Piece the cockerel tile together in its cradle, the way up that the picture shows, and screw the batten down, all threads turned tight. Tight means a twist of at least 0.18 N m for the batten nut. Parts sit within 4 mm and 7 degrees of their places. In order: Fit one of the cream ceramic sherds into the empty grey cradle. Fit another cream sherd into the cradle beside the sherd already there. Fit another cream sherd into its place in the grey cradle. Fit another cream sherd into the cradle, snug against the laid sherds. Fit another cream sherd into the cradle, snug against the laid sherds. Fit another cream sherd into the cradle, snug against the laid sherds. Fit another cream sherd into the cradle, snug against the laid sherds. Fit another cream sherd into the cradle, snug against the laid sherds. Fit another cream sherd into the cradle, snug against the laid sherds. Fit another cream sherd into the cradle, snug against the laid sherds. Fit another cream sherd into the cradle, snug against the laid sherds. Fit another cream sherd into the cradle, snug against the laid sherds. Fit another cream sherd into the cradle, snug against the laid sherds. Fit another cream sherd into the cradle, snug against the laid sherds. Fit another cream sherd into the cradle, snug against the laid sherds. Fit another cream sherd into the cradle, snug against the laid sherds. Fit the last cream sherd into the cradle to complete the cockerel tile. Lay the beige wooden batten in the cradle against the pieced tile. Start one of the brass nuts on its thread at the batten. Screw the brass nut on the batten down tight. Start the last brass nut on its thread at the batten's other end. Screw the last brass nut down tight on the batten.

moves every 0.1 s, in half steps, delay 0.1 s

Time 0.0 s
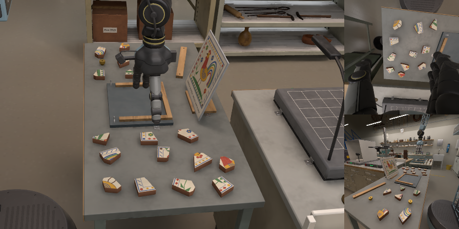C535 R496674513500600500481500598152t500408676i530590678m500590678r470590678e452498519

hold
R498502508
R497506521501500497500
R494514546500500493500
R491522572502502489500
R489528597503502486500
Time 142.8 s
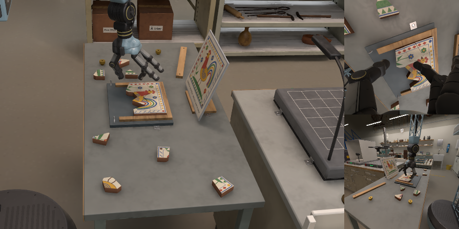C535 R473731646512599496595487473062t500456676i530624657m500542678r470618663e441549643

R473498617502528503500r500503497
R473498617502528503500
R474500614503528505500e466522532
R475502613503528505500e471528528
R477504612503528505500r500506495
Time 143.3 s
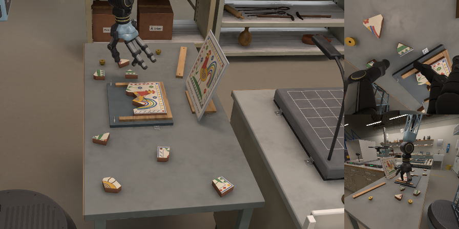C535 R466731678507600495585492447062t500456676i530625657m500542678r470616665e430554653

R475510609505528504500
R477522593505524504500
R483532573504518502500r500505496
R492530548504512502500r500505496
R496520527504506502500r500505496
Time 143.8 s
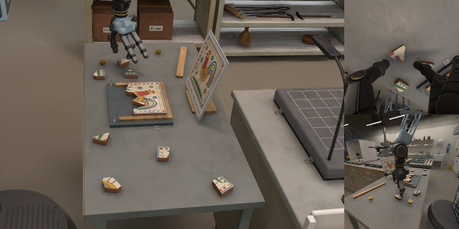C535 R461737701503600497572496431062t500456676i530625657m500542678r470621661e423566660

R499510510r500504496
R501502502502500499500
Rr500503497
Rr500505496
hold
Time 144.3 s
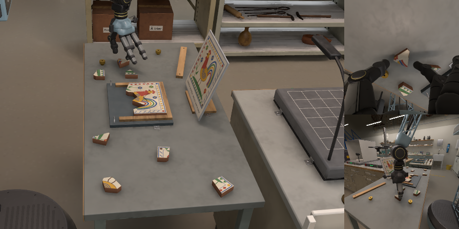C535 R460738703503600498572496430062t500456676i530625657m500542678r470623659e423568660

Rr500502498
hold
hold
R500508500
R500520500
R500532500
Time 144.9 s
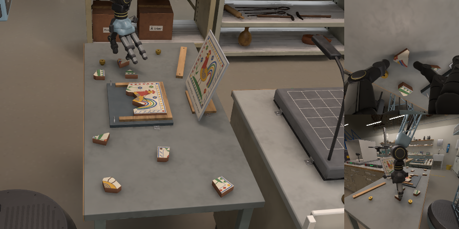C535 R461739703503600498572497430062t500456676i530625657m500542678r470625657e423570660

R502538499
R503532501
R500524500
R500512500
hold
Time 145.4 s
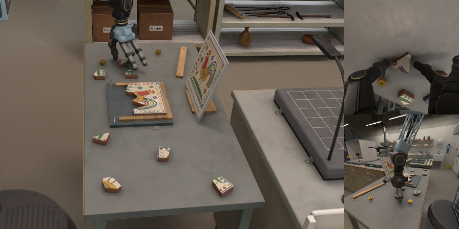C535 R461747703502600498572496430062t500456676i530625657m500542678r470625657e423577660

hold
hold
hold
Rt500509500i500502499m500491500r500501499
hold
Rt500508500
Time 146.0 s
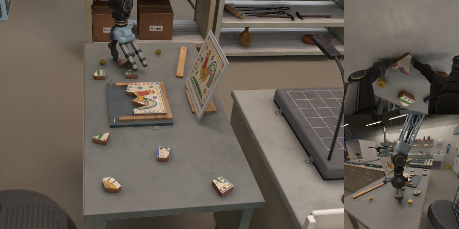C535 R461747703503600498572497430055t500459676i530626656m500538678r470625656e423577660

Rr500501499
hold
Rt500502500
Rt500502500m500498501
Rt500503500m500497501
Rt500503499m500496500
Rt500503499m500495499
hold
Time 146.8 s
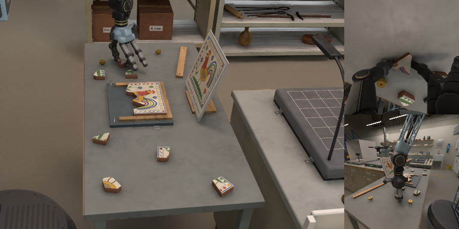C535 R461747703503600498572496430044t500465676i530626655m500533679r470626655e423577660

Rm500494498
R500496500m500494497
R500486500
R500470496500496500500
R502446477500488500500
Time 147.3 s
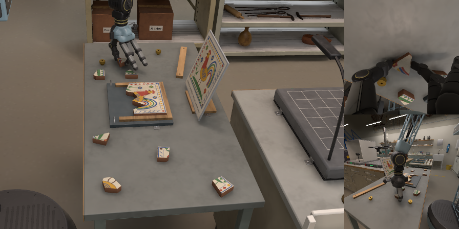C535 R461745703503600498573496431043t500465676i530626655m500532677r470626655e423574660

R505430452500476500500
R508434419500458500500
R507450393498444501500
R509474378498438501500
R512492374498434501500
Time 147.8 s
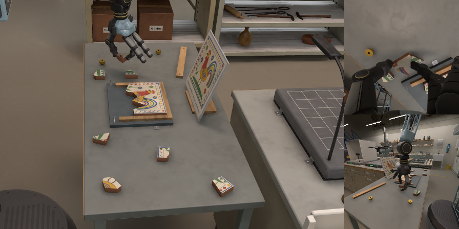C535 R463730680504600499594496467043t500465676i530626655m500532677r470626655e434552650

R512500371498434501500
R511500372499434503500
R510500370499434503500
R512500371500434500500
R512500371500434500500
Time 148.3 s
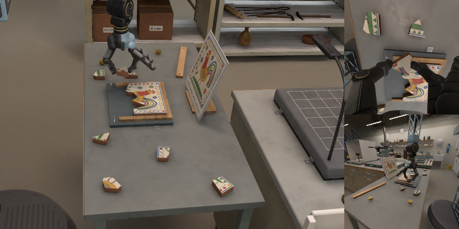C535 R466730645504600502595496530043t500465676i530626655m500532677r470626655e450546633

R511500372498434501500
R511500372498434501500e529500464
R512504374498436501500e519508481
R508514383498440501500e517522489
R507522403498452501500e516534495
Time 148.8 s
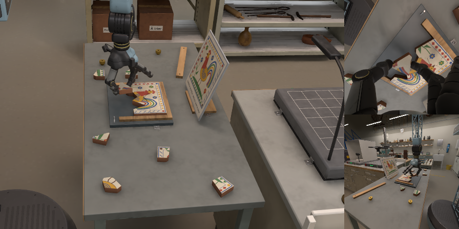C535 R468732611502600503560497580043t500465676i530626655m500532677r470626655e458548625

R507522434499468498500e508534502
R504516462499482498500e503526505
R502508485499492498500
hold
hold
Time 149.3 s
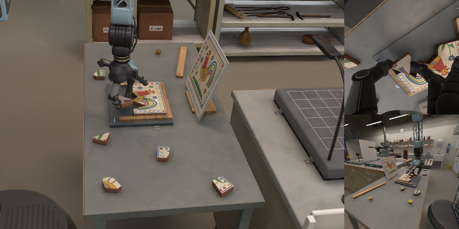C535 R469735601502600503545496589043t500465676i530626655m500532677r470626655e459554625

hold
hold
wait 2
R497508499500504500500
R497516499500508500500
R497526499
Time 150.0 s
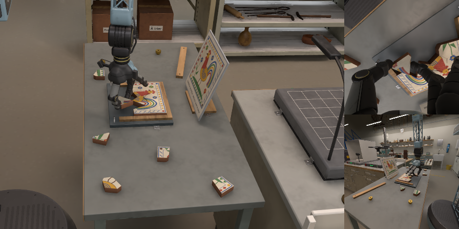C535 R469737601502600503548497588043t500465676i530626655m500532677r470626655e460556626

R500530500500502500500
R500528500
R500518500
R500508500
hold
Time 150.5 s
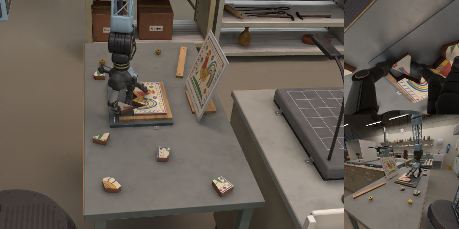C535 R469743601502600503549497587043t500465676i530626655m500532677r470626655e460562627

hold
Rt500501500m500509500
Rm500511500
Rm500511500
R500500500m500506500
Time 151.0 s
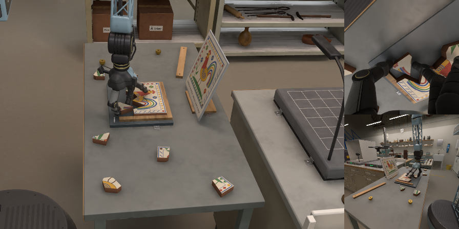C535 R469743601502600503549497587052t500466676i530626655m500541677r470626655e460562627

Rm500499500
hold
hold
Rm500499501
Rt500499500
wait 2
R499498498509500496500
R498494497518500491500
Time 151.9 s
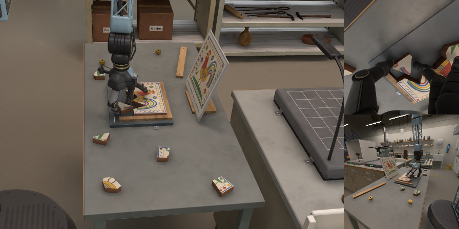C535 R469743601502600504549496587052t500465676i530626655m500541678r470626655e460562628

R494490494528500484500e497522509
R493486493536500479500e527528471
R491488497535500480500e543524449
R485492510528500484500e532528461
R485494524518502491500
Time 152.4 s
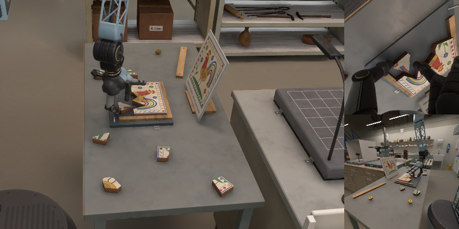C535 R467740601517594530546466582052t500465676i530626655m500541678r470626655e464569623

R487498532
R492500522502500499500
R497500507
hold
R500500500
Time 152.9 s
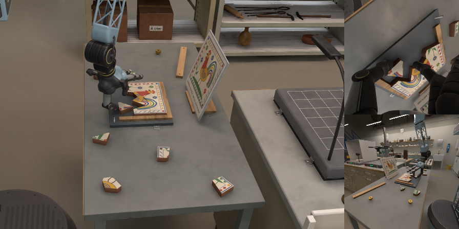C535 R465740606520592535545460580052t500465676i530626655m500541678r470626655e463569624

hold
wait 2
R508500502
R516500506
R524500508
R527500509t500501500
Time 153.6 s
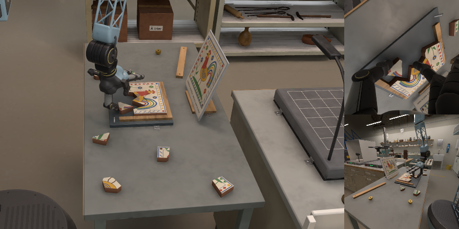C535 R467740607520592535545460580052t500465676i530626655m500541678r470626655e464568623

R530500509
R530500509
R528498510
R524498508
R520500506
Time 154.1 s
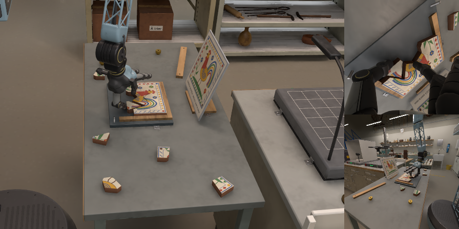C535 R475740610520592535545460580052t500465676i530626655m500541678r470626655e466566620

R512500504
R506500501
hold
hold
hold
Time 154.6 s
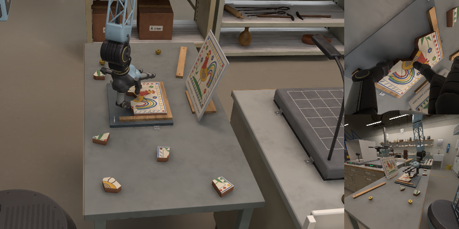C535 R477740611520592535545460580051t500466676i530626655m500541678r470626655e466566620

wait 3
R494488499t500493500i500498501m500499500r500498502
R488474493498504501500
R485466474492524505500i500499501e487460509
R487464454486546511500
R488470434482566516500t500498500
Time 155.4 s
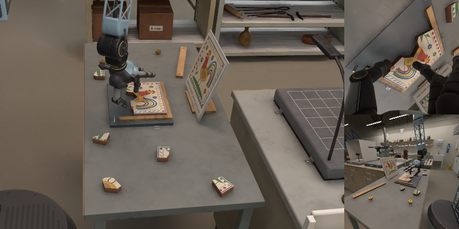C535 R475734605521594526560466572057t500459676i530625656m500540678r470625657e464558620

R494478416483580518500
R494488406489588516500
R492496406495590510500
R493500404497590507500e535496432
R493500404499590506500e537496421
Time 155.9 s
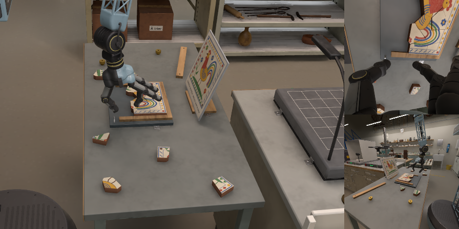C535 R473731580520598501598480505058t500459676i530625657m500540678r470624657e472550604

R495500403500590504500e539494409
R495500403502590506500e537492398
R493500404502590506500
R493500404503590505500
R494500406504588502500
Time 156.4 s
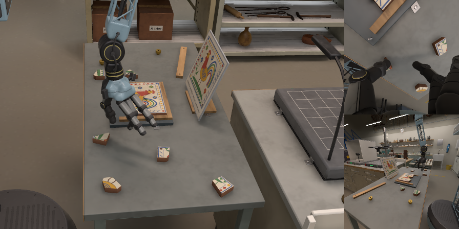C535 R470731554510599490568486428058t500458676i530625657m500540678r470624657e482549574

R496498405504586502500
R497498410504584502500e507492377
R495500411504582502500e501494379
R495500411506580501500e492494369
R495500411506580501500e485492369
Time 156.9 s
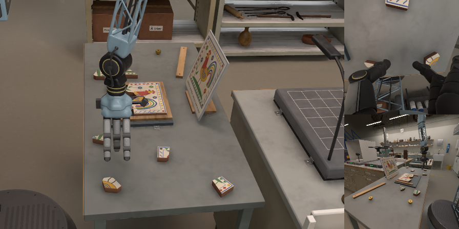C535 R469731529500599490494490401058t500458676i530625657m500540678r470624657e483547539

R492502410504582500500e477498368
R495506411503582498500
R494514413505578497500
R494526421505572497500
R494532435505558497500
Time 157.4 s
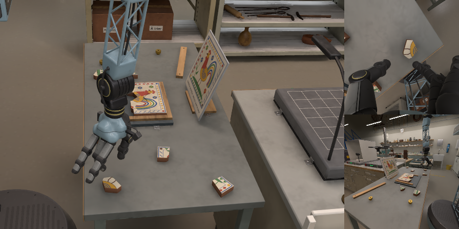C535 R467734505496600496427494432058t500458676i530625657m500540678r470624657e475549504

R498526456502540496500
R497516476501522497500
R500506493
R500502500
hold
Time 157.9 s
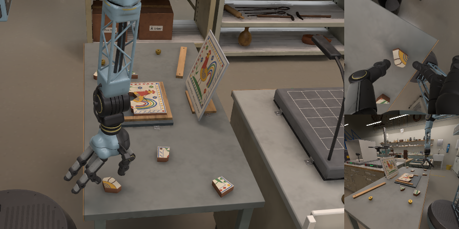C535 R467738499497600498415497448058t500458676i530625657m500540678r470624657e471553493

R500500500500500500500
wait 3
R498508501
R498518501
R501530502
R501536502
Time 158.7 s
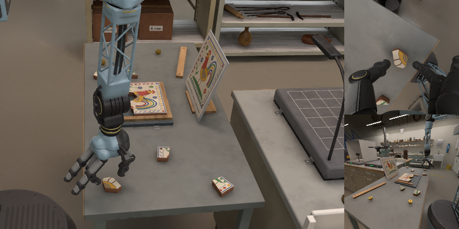C535 R466741499497600499415497448058t500458676i530625657m500540678r470624657e471557492

R500532500
R500522500
R500510500
hold
hold
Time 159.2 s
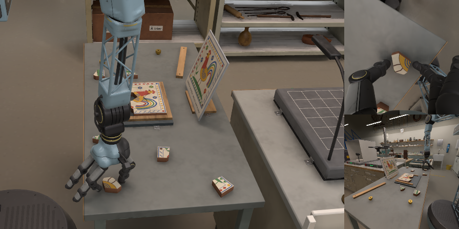C535 R467747499497600498415497448058t500458676i530625657m500540678r470624657e472563491

R500500500
hold
hold
hold
Rt500509500i500502498m500491500r500502498
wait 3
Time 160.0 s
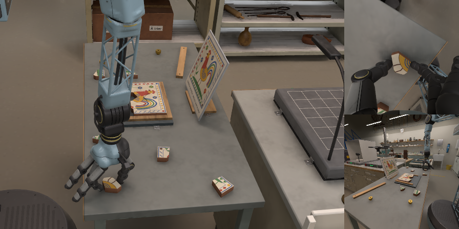C535 R467747499497600498415497448043t500466676i530626655m500532678r470626655e472563491

Rt500502500
Rt500503500m500498500
Rm500497500
Rt500503500m500495500
Rt500503500
Rm500494499
Rt500503499
hold
R500498500
R500488500
R499474503500498500500
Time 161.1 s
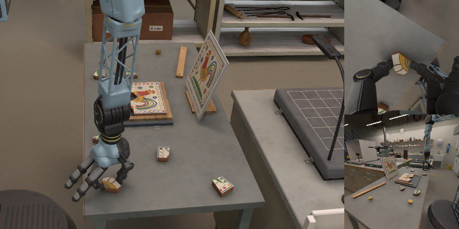C535 R467746499497600498415497448040t500467676i530626655m500531679r470626655e472562492

R499454520500490500500
R500440540500478500500
R496440571500462500500
R494450599500448500500
R497468614498442501500
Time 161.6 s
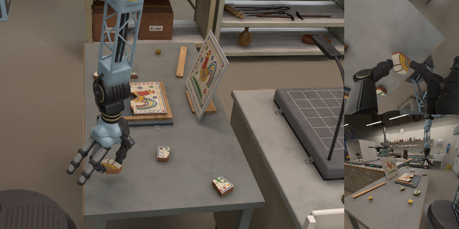C535 R466732514498600498432497426040t500467676i530627655m500531679r470626655e475548504

R496486619498440501500e540490629
R496496619500438500500e534502628
R493500616501440502500e528504632
R494500613501442502500e519504626
R493500611500442500500e511502624
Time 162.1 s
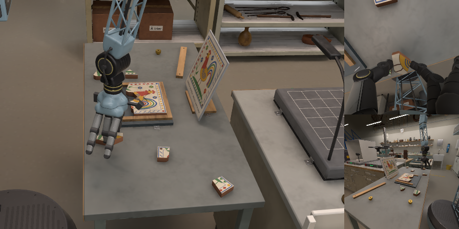C535 R465731545499600496484496401040t500467676i530627655m500531679r470626655e483547540

R495498610502442499500e502502622
R496498609502444499500e496502609
R497500611500444500500e493500600
R495500615500440500500e488504596
R493498619500438500500e484500593
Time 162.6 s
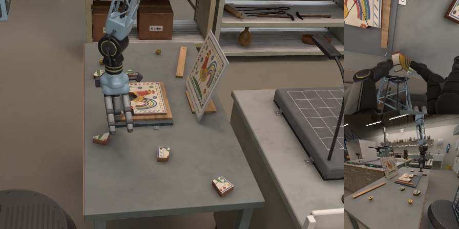C535 R464731576501600497539496408040t500467676i530627655m500531679r470626655e482548570

R494498620500438500500e480500591
R496500619500438500500e476502592
R495504618502438499500e473504588
R495510608502442499500e468508592
R496518593500450500500e463514595
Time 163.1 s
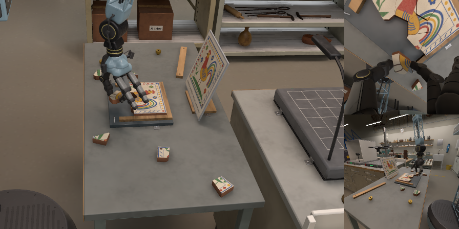C535 R463732608503600498583496444040t500467676i530627655m500531679r470626655e475548597

R496520571500464500500
R498516544502476499500
R500510522502488499500
hold
hold
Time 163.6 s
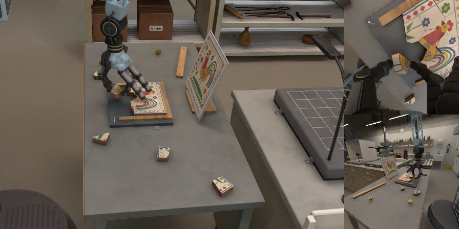C535 R462736619504600499593496462040t500467676i530627655m500531679r470626655e469552610

R500498500500500500500
hold
hold
hold
hold
R499508498
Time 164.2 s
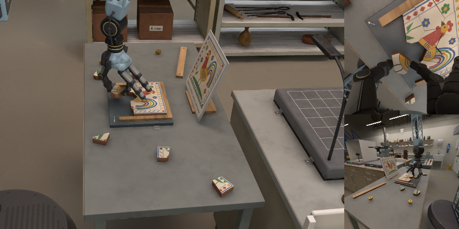C535 R462736619504600499593496462040t500467676i530627655m500531679r470626655e469551610

R496518498
R497528499
R500532500
R500528500
R500518500
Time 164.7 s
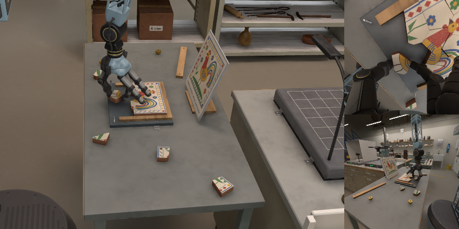C535 R462743619504600499593496462040t500467676i530627655m500531679r470626655e471559609

R500508500
hold
hold
Rt500500499m500509500
Rm500511500
Rm500511500
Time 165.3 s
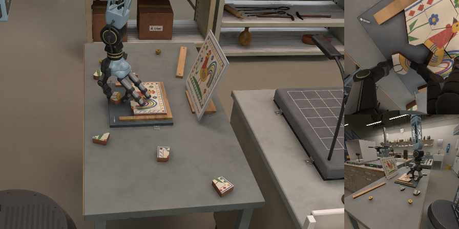C535 R462744619504600499593496462043t500467676i530627655m500534679r470626655e471560609

Rt500500501m500506500
R499500498t500500501m500500501
Rm500498500
hold
Rm500499499
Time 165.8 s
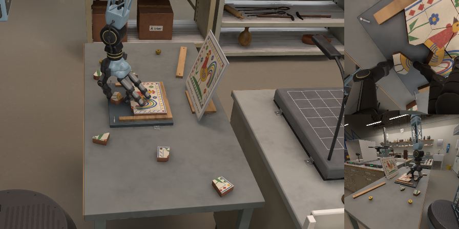C535 R462744619504600499593496462049t500467676i530627655m500540678r470626655e472560609

hold
Rm500501500
Rm500501500
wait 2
R500498500497500495500
R498496501494500487500
R495490503491500475500
R491486504486500464500
R487486501484500460500
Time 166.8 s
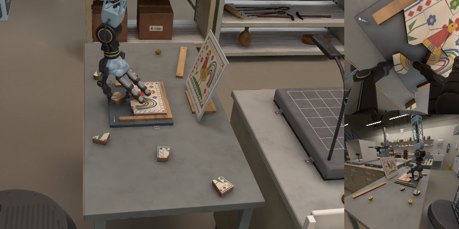C535 R462742619517598494591482463050t500467676i530627655m500540678r470626655e467560617

R484488501483500463500
R486492493488500474500
R489498486493500485500
R494500487
R500500496
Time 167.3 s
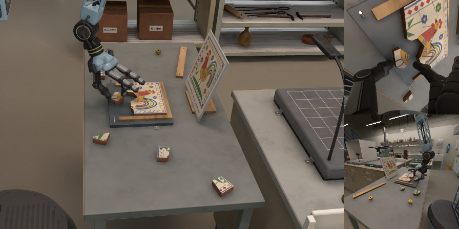C535 R459740618539591484584458466050t500467676i530627655m500541678r470626655e459565629

hold
R500500500
hold
hold
hold
R509500499
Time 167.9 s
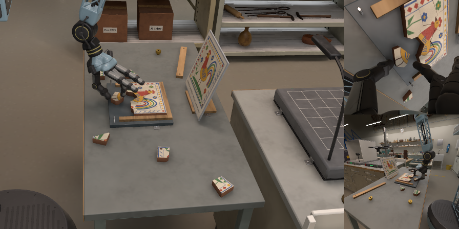C535 R459740618539590484584457466050t500467676i530627655m500541678r470626655e458565630

R521502499
R529502501
R533500503
R534500504t500500499
R534498504
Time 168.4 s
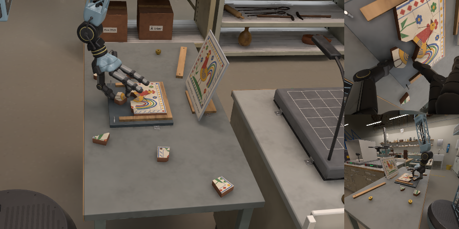C535 R465740618539590484584457466050t500467676i530627655m500541678r470626655e460564628

R533498503
R533500503
R525500503
R515500502t500501501
hold
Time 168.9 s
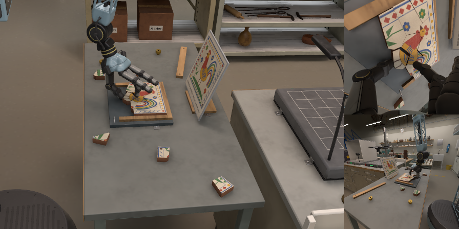C535 R473740619539591484584458466050t500467675i530627655m500541678r470626655e460563627

Rt500502501
Rt500502501
Rt500502500
hold
Rt500501499
